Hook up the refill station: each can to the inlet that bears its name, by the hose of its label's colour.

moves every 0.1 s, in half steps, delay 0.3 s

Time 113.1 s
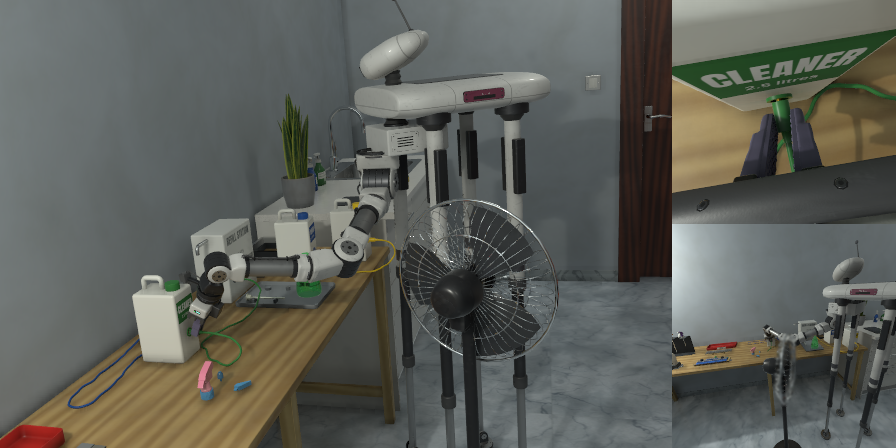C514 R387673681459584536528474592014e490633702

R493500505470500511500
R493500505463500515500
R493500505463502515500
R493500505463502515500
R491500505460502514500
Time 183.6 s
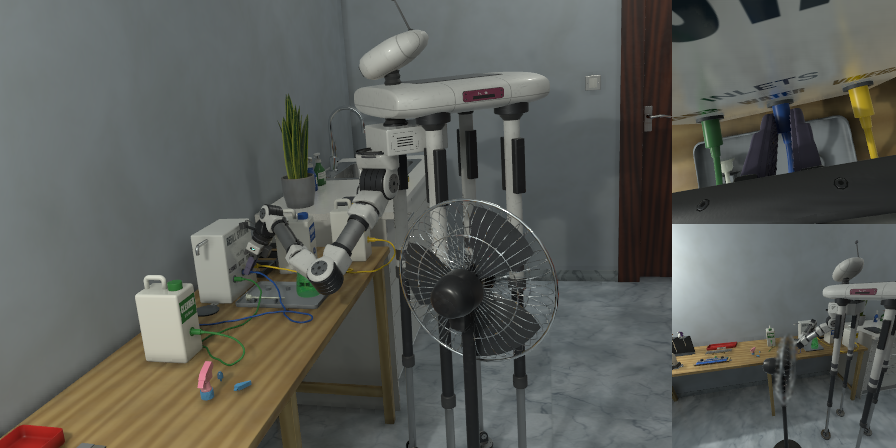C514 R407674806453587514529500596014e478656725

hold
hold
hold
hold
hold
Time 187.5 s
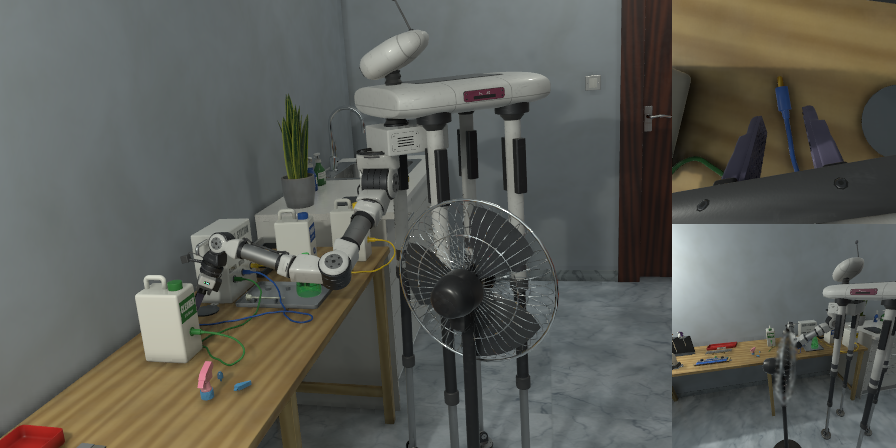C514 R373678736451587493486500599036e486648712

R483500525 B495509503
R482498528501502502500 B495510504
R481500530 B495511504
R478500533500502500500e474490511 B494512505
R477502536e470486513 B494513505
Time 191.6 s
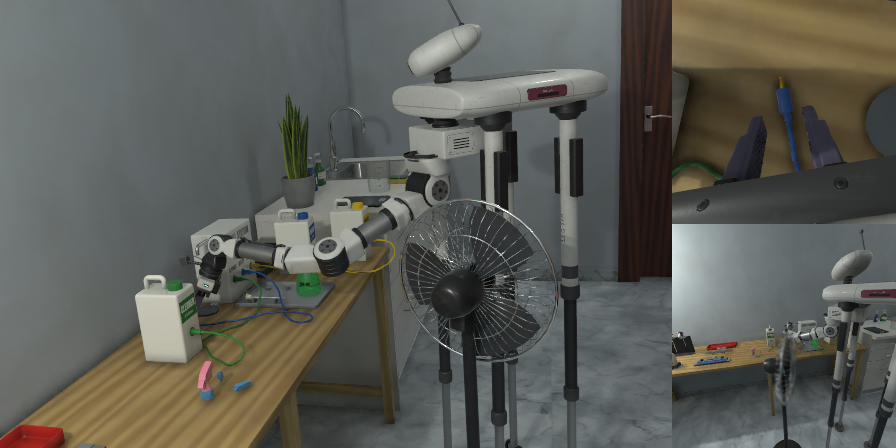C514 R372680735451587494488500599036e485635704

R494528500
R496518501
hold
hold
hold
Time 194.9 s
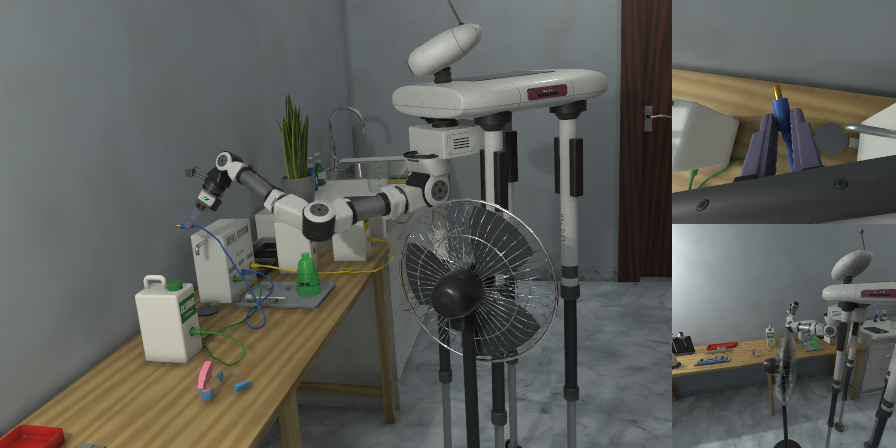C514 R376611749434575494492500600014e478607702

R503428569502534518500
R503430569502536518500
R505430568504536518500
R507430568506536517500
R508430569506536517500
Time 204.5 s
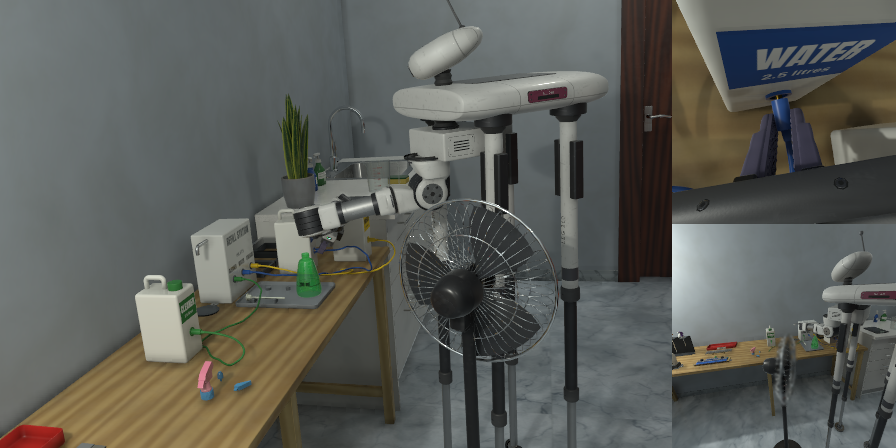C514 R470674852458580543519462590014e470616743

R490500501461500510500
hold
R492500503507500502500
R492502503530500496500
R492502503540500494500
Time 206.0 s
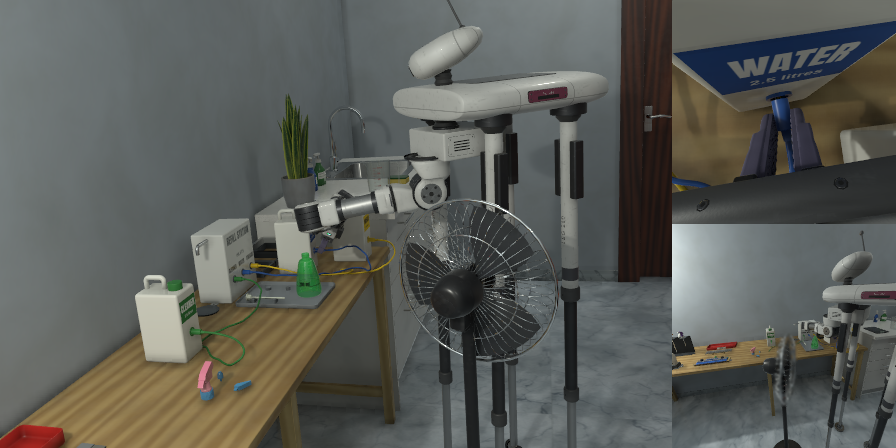C514 R470674852454585525520482596014e470613754

R490502501533500497500
R490502501540500494500
R492502501540498492500
R492502501542498492500
R492500501524498496500
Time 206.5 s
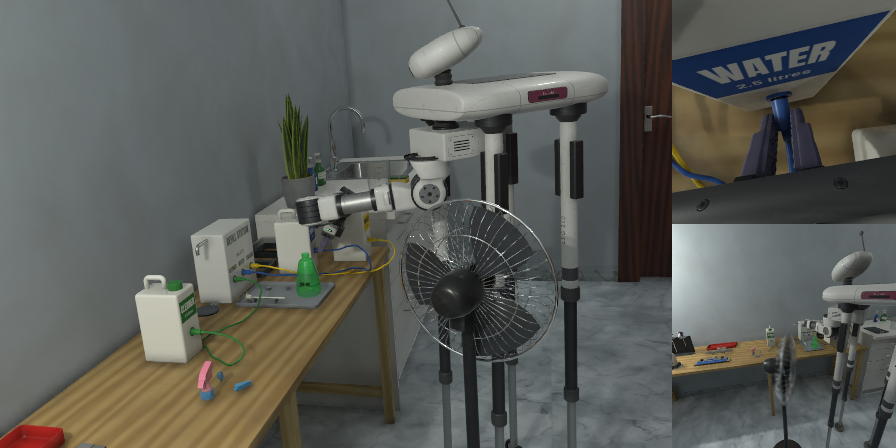C514 R470674853454585525521482596014e470616750

R490502501492498503500
R490502501468498507500
R490502501461498510500
R490502501459500510500
R490500501459500510500
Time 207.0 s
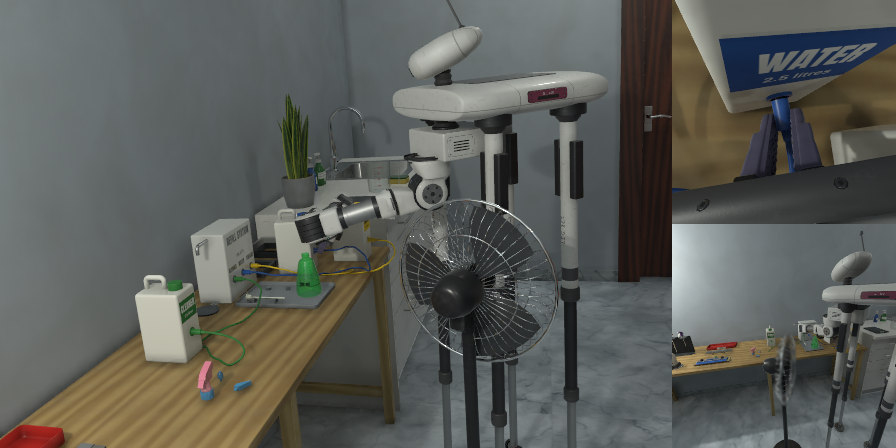C514 R469674853457582538519468593014e471619745

R492500501469500509500
R492500501485500505500
hold
hold
hold
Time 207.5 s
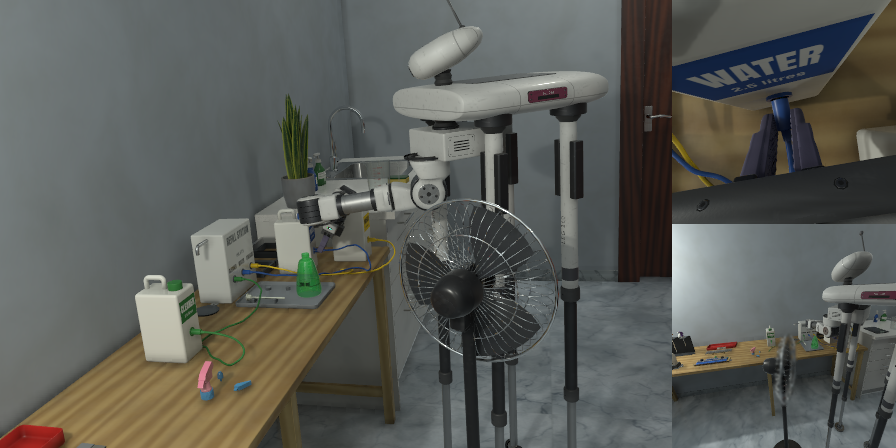C514 R469674853451587510520499598014e472613760

R492500501503500501500
R490502501515500499500
R490502501530500496500
R492502501540498494500
R492502501542498494500
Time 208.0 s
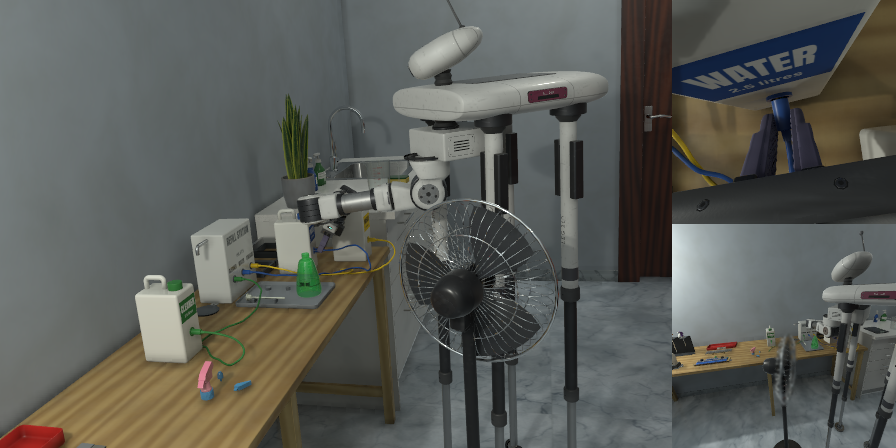C514 R469674853452587513521496598014e471613759

R492502501540498492500
R492500501533498492500
R490502501508498499500
R490502501480498505500
R489502500463498509500
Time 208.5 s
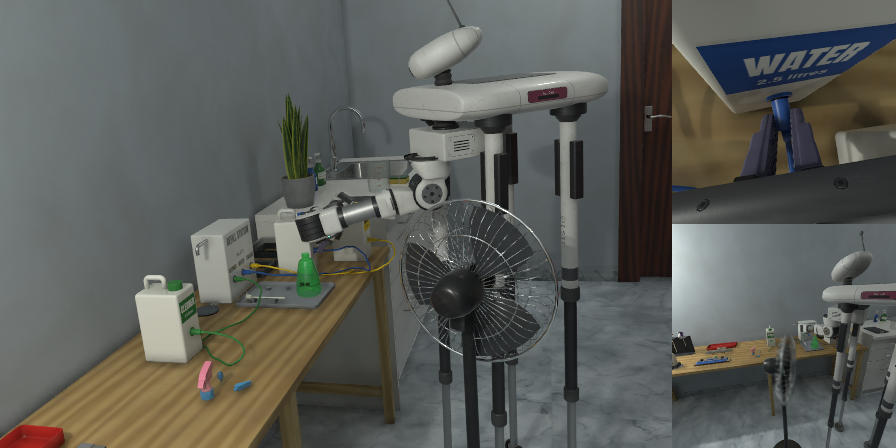C514 R469674853458580542519462591014e472624740

R489502500459498510500
R489502500460500512500
R490500501465500510500
R490500501491500503500
R490502501520500497500
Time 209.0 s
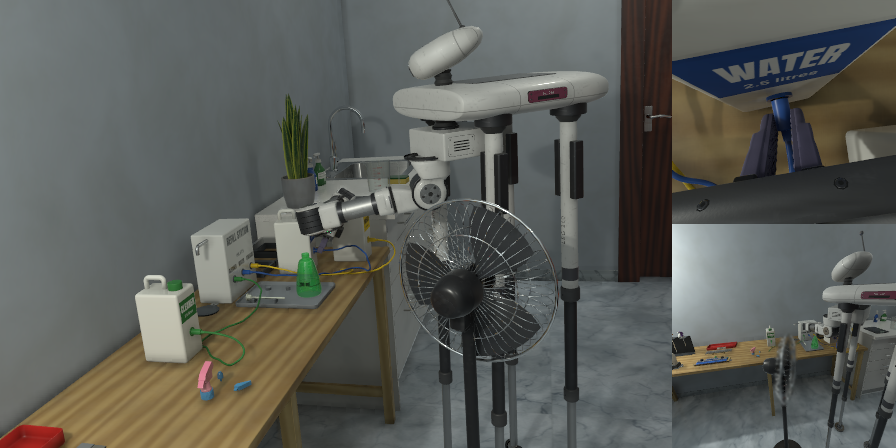C514 R469674853454586522520485597014e471619751

R492502501538500495500
R492502501542498494500
R492502501540498492500
R491502499533498492500
R489502500508498499500
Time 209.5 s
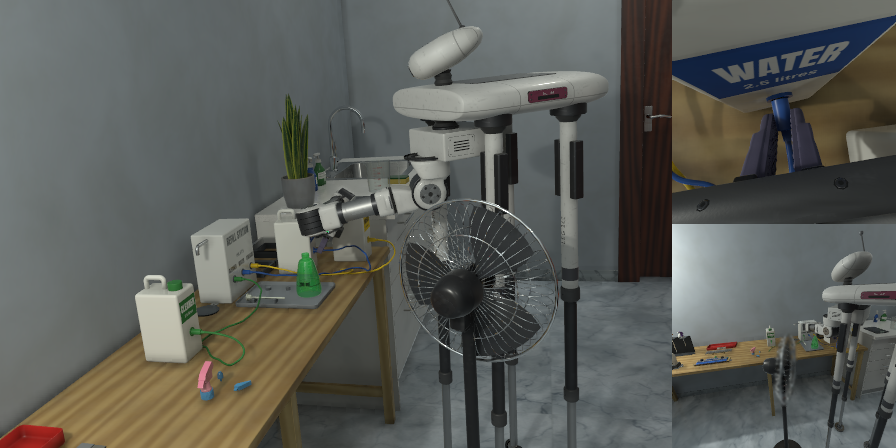C514 R469674853455584532521475595014e471622747

R489502500479496505500
R489502500463496509500
R489502500459498510500
R489502500459500510500
R489500500465500510500
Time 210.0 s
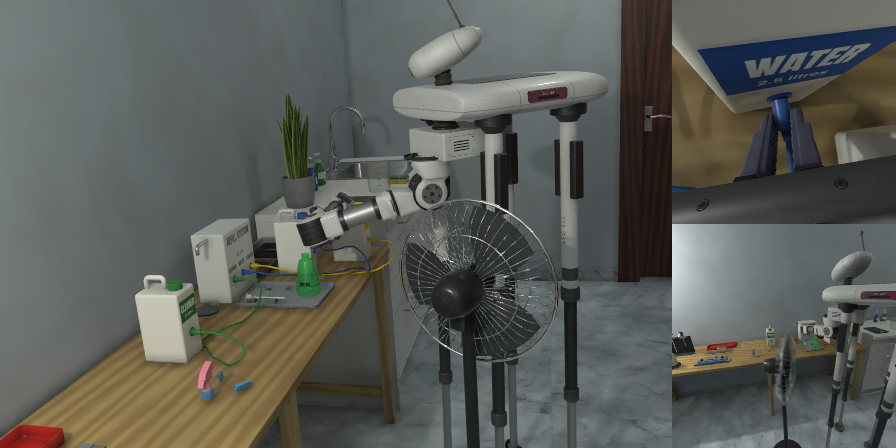C514 R469674853456584531519475595014e472623747

R489502500493500505500
R490502501521500499500
R492502501536500494500
R492502501540498492500
R490502501542498492500
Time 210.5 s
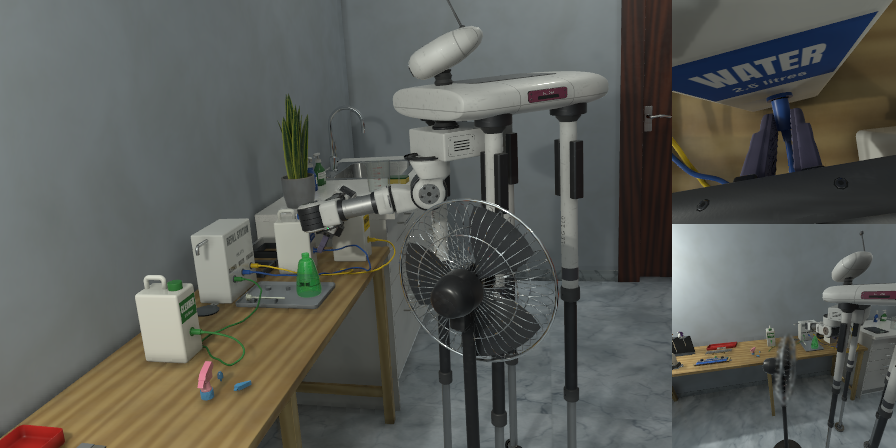C514 R469674853453586520521489597014e472620754

R489502500536498494500
R491502499508498499500
R489502500479498505500
R489502500461498510500
R489502500460498512500
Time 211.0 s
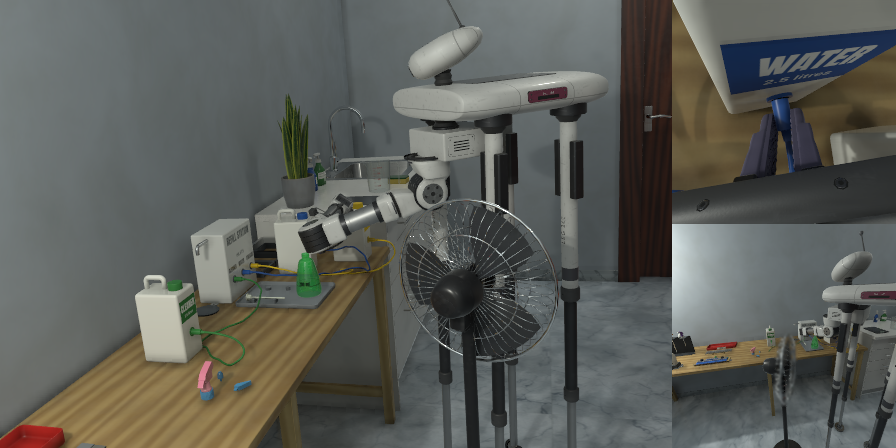C514 R469674853458580543519462590014e473629740

R491502499460500512500
R491502499463500509500
R491500499475500507500
hold
hold
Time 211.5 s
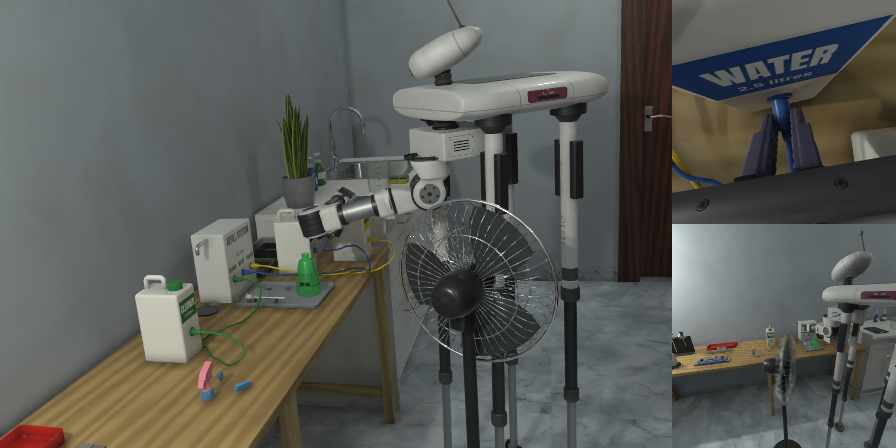C514 R469674853452587514520495598014e472620758

R491500499503500501500
R492502501515500499500
R490502501530500496500
R492502501540500494500
R492502501542498494500
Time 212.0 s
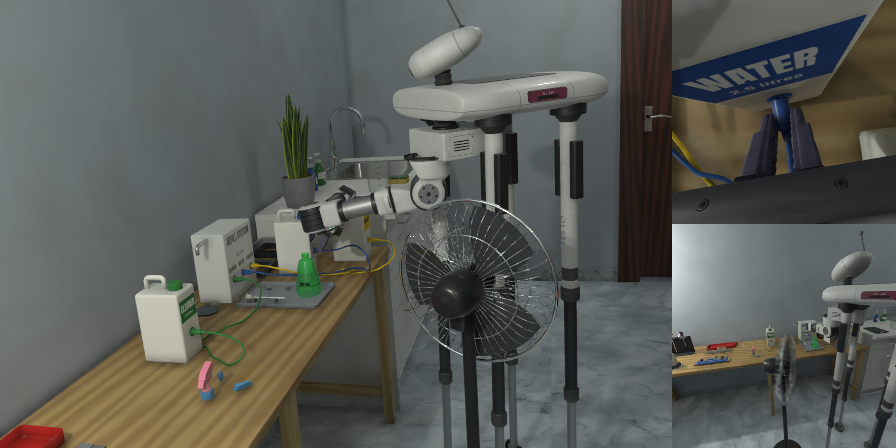C514 R469674853452587513520496598014e472620758

R492502501540498492500
R490502501533498492500
R490502501508498499500
R492502501479498505500
R489502500463498509500
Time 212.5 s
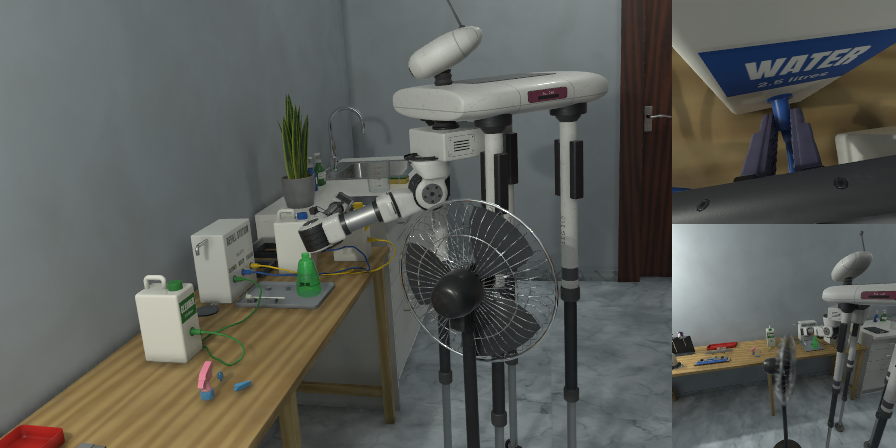C514 R469673853458580542519462591014e474631740

R489502500459500510500
R489502500459500510500
R492502501465500510500
R490502501493500505500
R490502501521500499500
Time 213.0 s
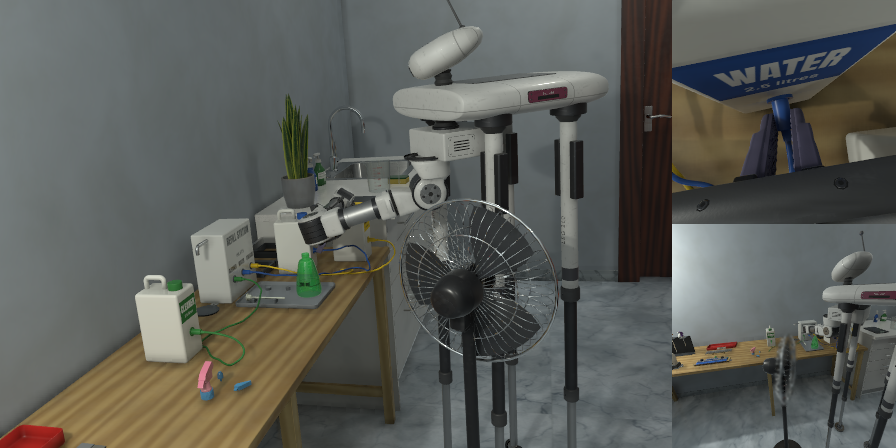C514 R468674853454586519520489597014e473624754

R492502501538500493500
R492502501540500492500
R492502501540498492500
R492502501536498494500
R492502501508498499500
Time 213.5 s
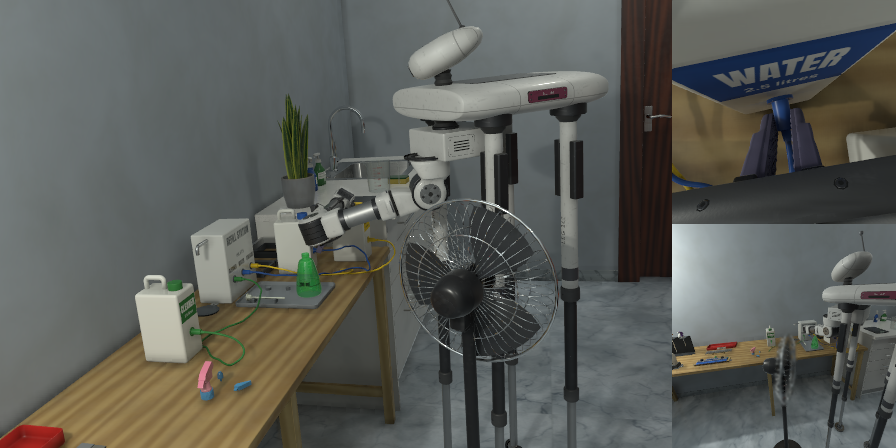C514 R468674853456584532520475595014e473629747

R489502500479498505500
R489502500463498509500
R489502500461500510500
R491502499459500510500
R492502501464500511500
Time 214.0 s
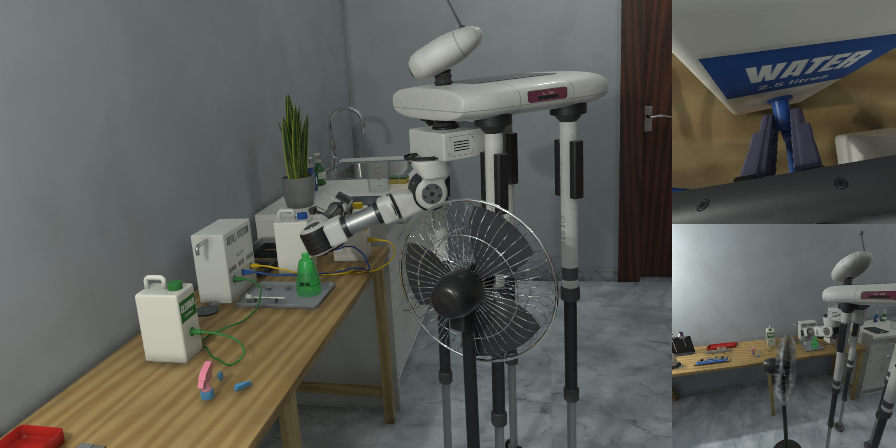C514 R468674853456584531519475595014e474630747

R490502501491500505500
R490502501520500497500
R492502501538500493500
R492502501542500494500
R492502501542498494500
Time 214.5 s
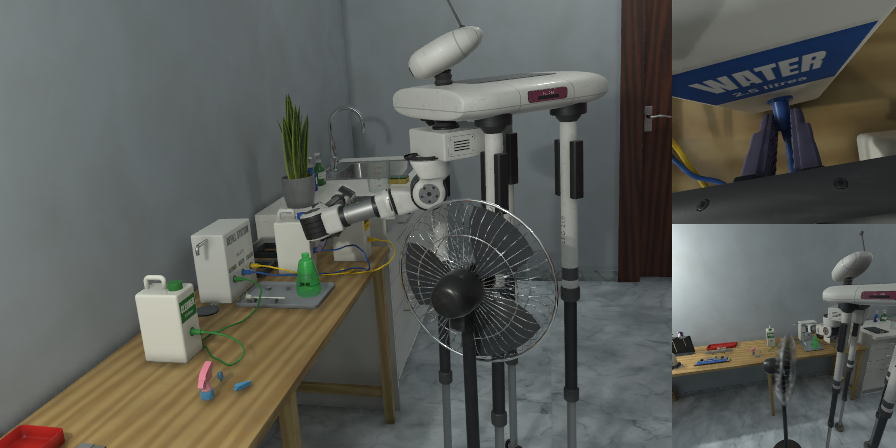C514 R468674853452586516520493598014e473624757

R492502501536498494500
R490502501508498499500
R489502500479498505500
R489502500461498510500
R489502500459500510500
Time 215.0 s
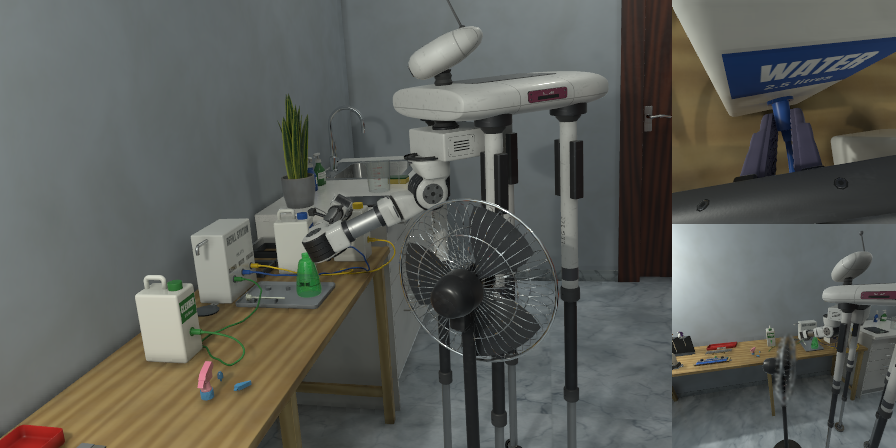C514 R468673853458580543519462590014e476636740

R491502499459500510500
R491502499463500509500
R492500501475500507500
hold
hold
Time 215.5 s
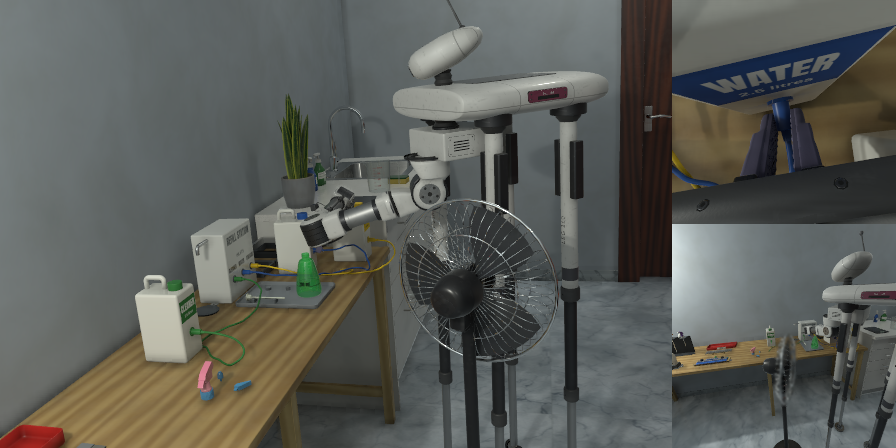C514 R468674853453587516520492598014e474628754

R497500499
R501500497
hold
hold
R500500500500500500500
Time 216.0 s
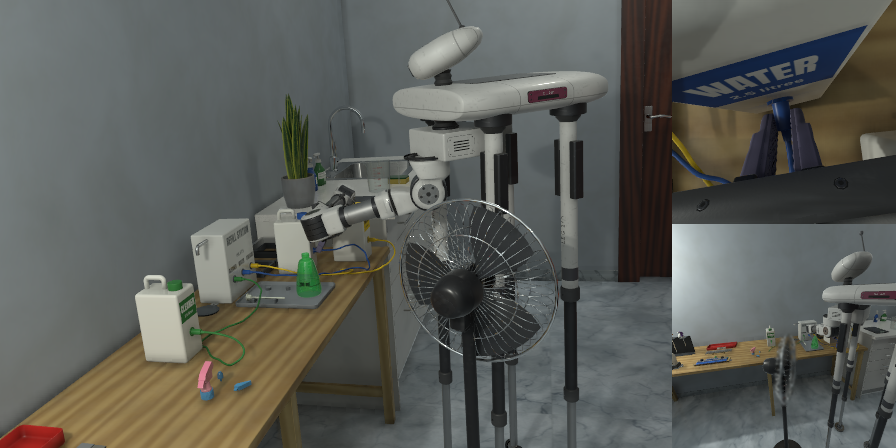C514 R468674853451587510520500598014e474626759

hold
hold
hold
R500500500500500500522
hold
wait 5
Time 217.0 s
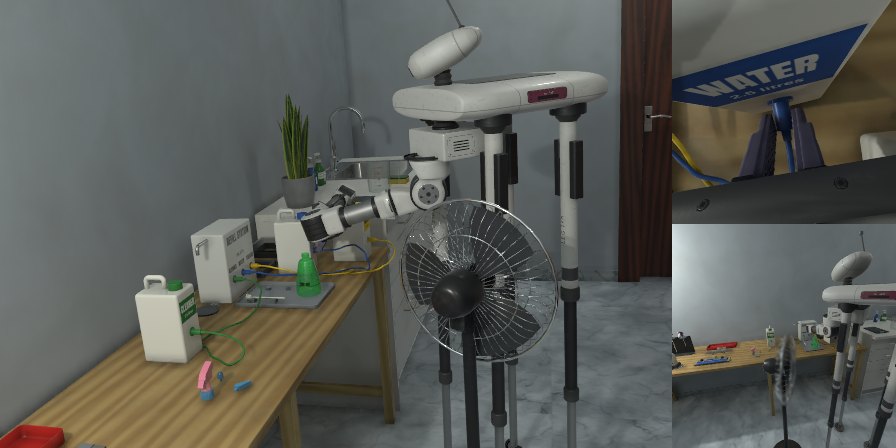C514 R468674853451587510520500598031e474626759

hold
R506488498
R511474496499500503500
R514448493
R516426492500500500500e492466503
R515404488e487438500
R512390487e483392500
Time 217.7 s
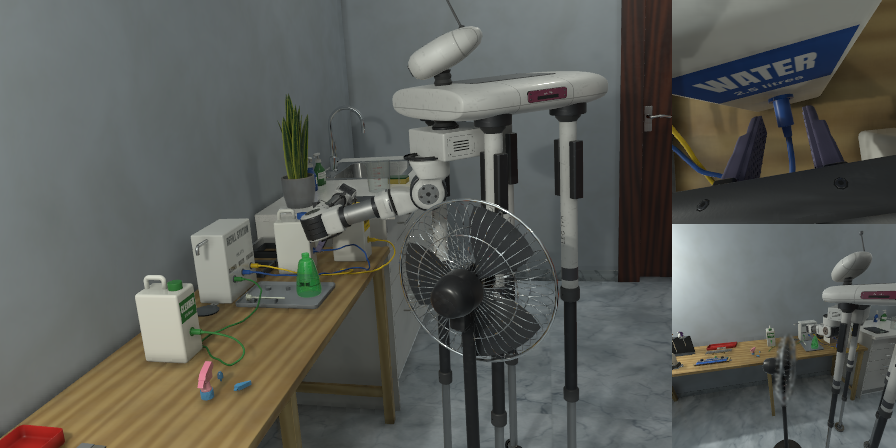C514 R469670852450586510520501598036e474624760

R512382485e485364495
R511382483e496354489
R507388485e505368483
R507404485e513384483
R505426490e512422487
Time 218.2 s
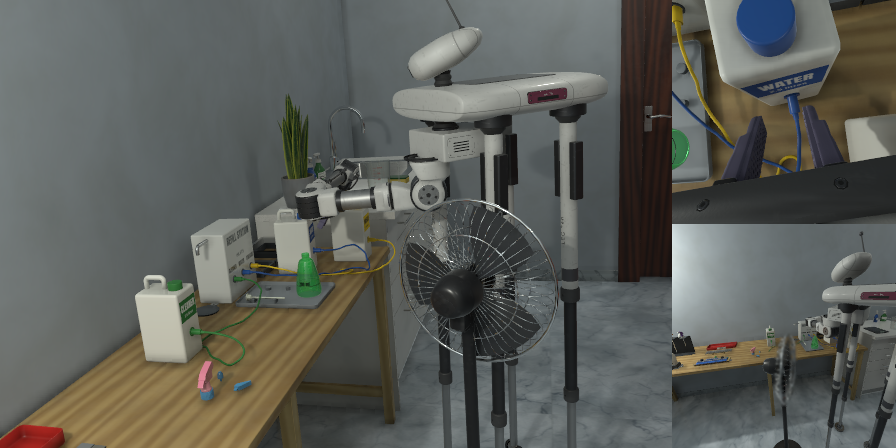C514 R473643849450586510520500598036e471597758

R504452494e508458493
R501480497
hold
R498500501
hold
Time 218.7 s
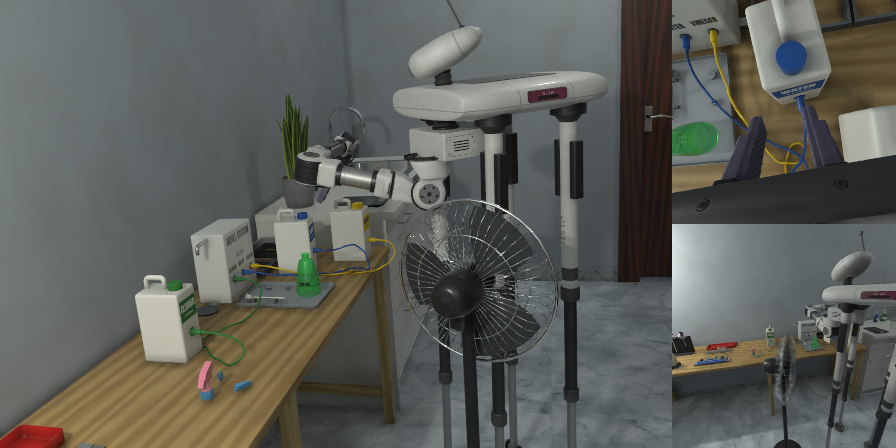C514 R475624846451586510520500598036e473579756

hold
R500500500
hold
hold
hold
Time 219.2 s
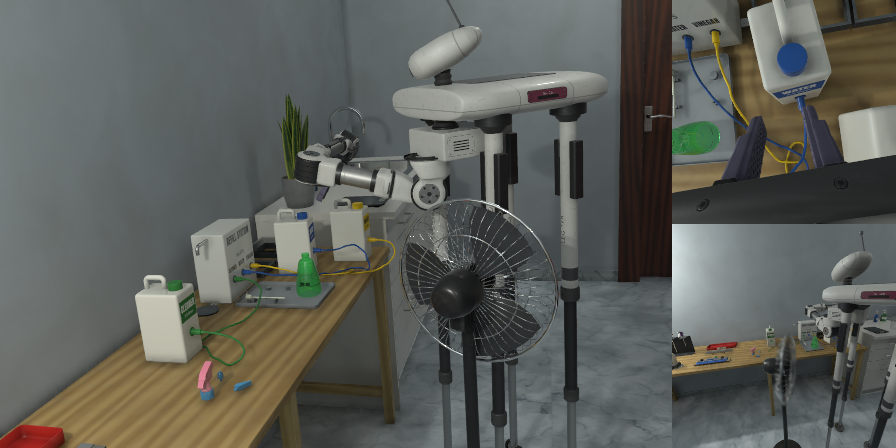C514 R475624846451586510520500598036e473579756

hold
hold
hold
hold
hold
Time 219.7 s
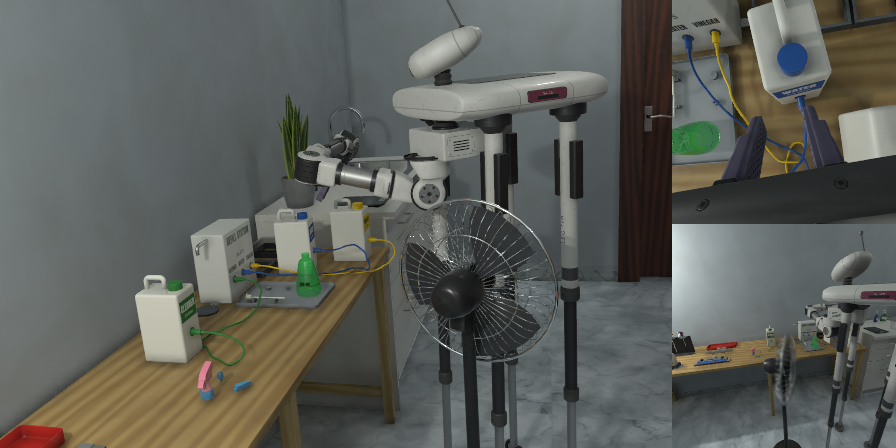C514 R475624846451586510520500598036e473579756

done
